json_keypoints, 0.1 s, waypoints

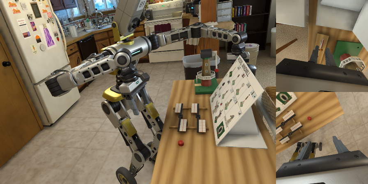R 423 -299 231, 15 9 -98, 21 -98 -5, 70. L 537 381 133, -1 1 -100, -90 -43 0, 22. Base. Camera 934 -745 624, -68 59 -43, 70 70 -16
{"right": {"points": [404.7, -309.2, 349.1, 413.3, -254.9, 233.3, 432.6, -342.8, 228.6]}, "left": {"points": [538.3, 380.0, 252.6, 518.0, 372.3, 132.7, 556.2, 390.6, 132.6]}, "base": [0.0, 0.0, 0.000]}

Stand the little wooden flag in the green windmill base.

{"right": {"points": [405.7, -308.7, 349.4, 414.3, -254.5, 233.6, 432.4, -342.7, 228.8]}, "left": {"points": [543.0, 372.5, 247.0, 522.0, 365.5, 127.2, 560.3, 383.6, 126.9]}}
